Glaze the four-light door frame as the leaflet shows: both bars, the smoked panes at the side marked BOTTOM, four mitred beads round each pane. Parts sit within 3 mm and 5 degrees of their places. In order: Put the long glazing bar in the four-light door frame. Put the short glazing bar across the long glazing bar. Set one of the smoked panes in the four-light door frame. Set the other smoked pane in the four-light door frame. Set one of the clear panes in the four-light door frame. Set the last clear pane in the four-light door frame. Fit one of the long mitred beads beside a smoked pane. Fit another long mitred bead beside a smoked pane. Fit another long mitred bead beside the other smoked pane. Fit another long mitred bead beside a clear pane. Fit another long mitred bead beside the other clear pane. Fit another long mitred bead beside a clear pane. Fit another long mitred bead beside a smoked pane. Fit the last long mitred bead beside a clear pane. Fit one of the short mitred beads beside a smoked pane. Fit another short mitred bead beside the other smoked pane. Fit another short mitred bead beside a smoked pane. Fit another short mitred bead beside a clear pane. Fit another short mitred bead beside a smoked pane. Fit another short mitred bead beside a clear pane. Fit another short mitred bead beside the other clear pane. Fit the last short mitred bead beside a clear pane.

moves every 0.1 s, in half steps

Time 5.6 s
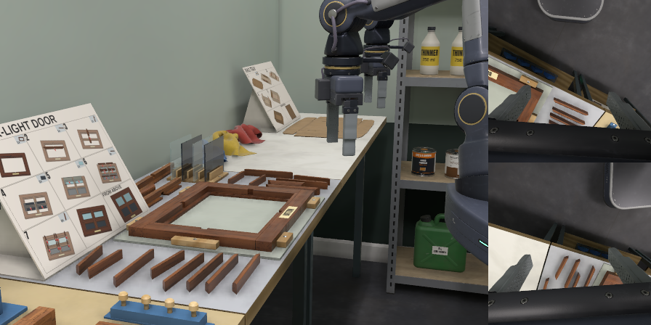C513 R586555672500600500510500400110e630467614 L541554522500600500510500400110e605471483

R502498499 L502498499
R501492497 L503492497
R503478497e500482500 L503480497e500482500
R503462497e502464499 L503462497e500464500
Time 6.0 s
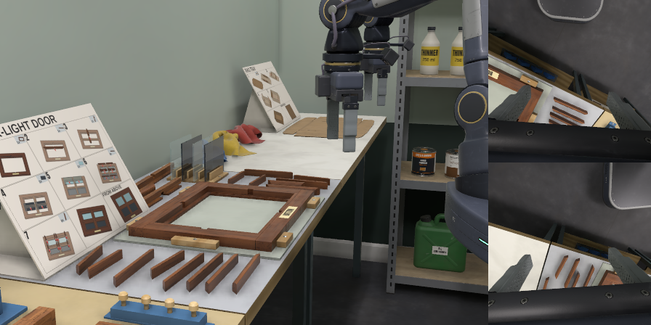C513 R586552672500600500510500400110e630467613 L541551522500600500510500400110e605470483

R502452499e500454500 L502454499e498454501
R502456499e498456501 L502458499e498456501
R504466499e498462501 L502468499e498464501
hold
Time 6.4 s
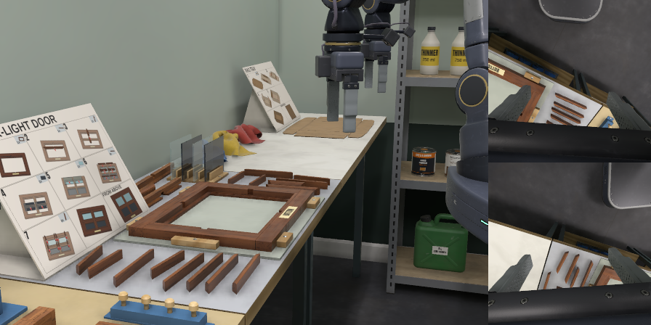C513 R586545672500600500510500400110e630458614 L541544522500600500510500400110e605461483

L503496497
hold
hold
hold
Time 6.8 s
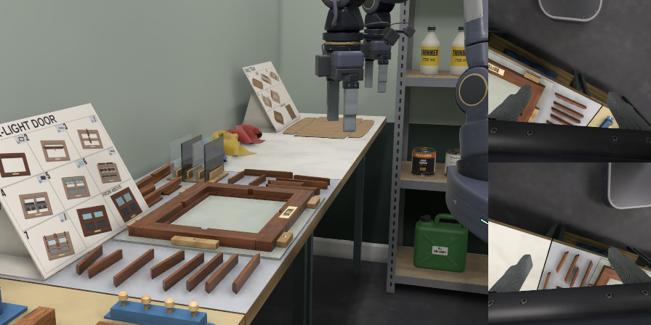C513 R586545672500600500510500400110e630457614 L541544522500600500510500400110e605461483

B501500500
B506497497
B515492493
B527485489
